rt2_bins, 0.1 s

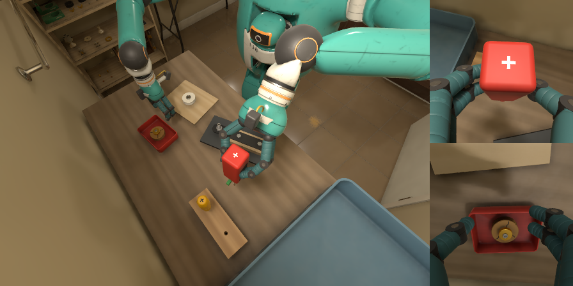R 539 -211 99, 1 2 -100, 13 99 3, 67, tips 0 -43 145, 12 41 146, -12 41 147. L 641 167 286, 70 -4 -71, -8 -100 -2, 36, tips 0 31 145, 12 -22 146, -12 -22 146. Base. Camera 772 230 675, -34 -30 -89, -55 83 -7

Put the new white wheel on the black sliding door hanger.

0 110 129 126 128 128 130 118 128 128 128 128 128 128 128 128 128 128 128 128 128 128 128 213 128 128 128 128 128 128 128 128 128 128 128 128
